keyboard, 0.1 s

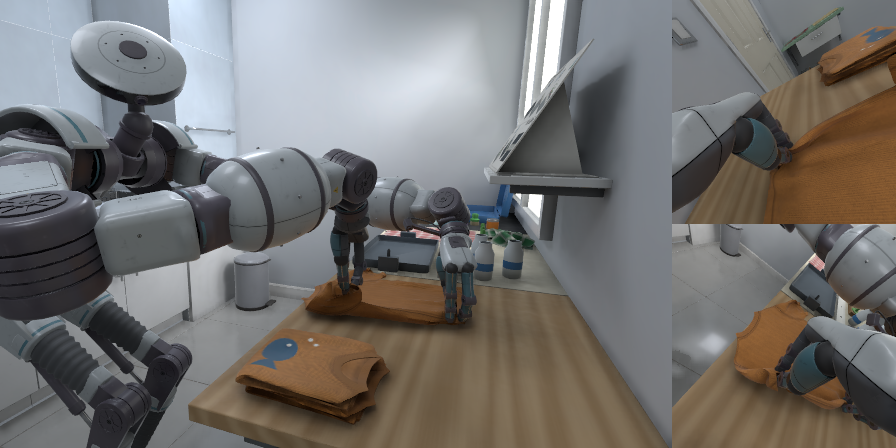R 25 277 771, -3 99 -11, 28 12 95, 0, tips 21 46 154, 30 63 155, 4 58 153. L 248 325 735, -1 98 -22, 2 22 98, 0, tips 20 -46 154, 30 -63 155, 5 -61 154. Base. Camera 358, 0 19 98, 100 -1 0

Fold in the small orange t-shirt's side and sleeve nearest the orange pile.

R> d2 r2 w8 k1 L> r1 w1 k2 e1
